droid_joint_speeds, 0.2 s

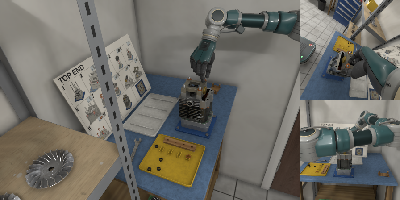R joints 111 76 -103 95 128 -78 -60, 470 -302 1023, -1 1 -100, 21 98 1, 11, tips 15 29 125, 15 66 126, 7 44 73, -10 40 65, -22 39 59. Torso joints 644. Base. Camera 308 440 1443, 41 -72 -57, -90 -43 -10

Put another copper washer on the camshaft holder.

[0.06, -0.01, 0.07, -0.03, 0.02, -0.11, 0.06, 0.88, 0.000, 0.000, 0.000, 0.000, 0.000, 0.000, 0.000, 0.000, 0.000, 0.000, 0.000, 0.000, 0.000, 0.000, 0.000, 0.000, 0.000, 0.000, 0.00]
